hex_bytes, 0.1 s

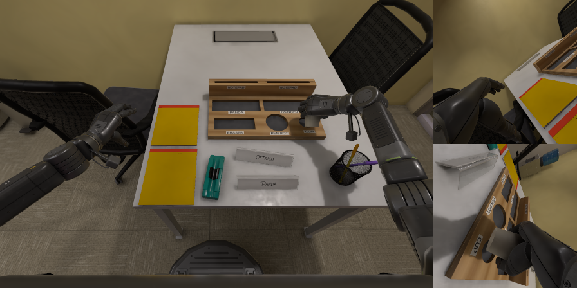R 364 588 537, 15 86 49, -97 2 25, 25, tips 15 23 124, 21 62 125, 4 64 125, -13 67 122, -28 60 109. L -291 523 427, 15 82 56, -21 58 -79, 96, tips 15 12 123, 21 -106 124, 4 -106 125, -13 -107 122, -28 -104 102. Base. Head 0 54. Camera 656, 0 82 57, 100 0 0

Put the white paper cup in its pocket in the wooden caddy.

800800800800800800BA38017D7803801820804800800800800800800800800800800800800800800800000800800800800800800800800800800800800800800800800800800800800
